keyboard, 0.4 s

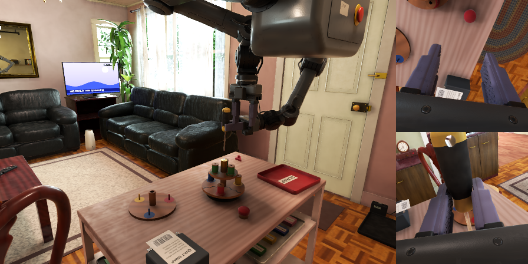R 112 233 934, -95 5 -32, -32 0 95, 27. L 156 182 802, 0 100 -1, 76 0 -65, 51. Base. Camera 1330, 0 27 96, 100 -1 0

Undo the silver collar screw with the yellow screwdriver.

R> x10 L> a21 r53 w62 e48
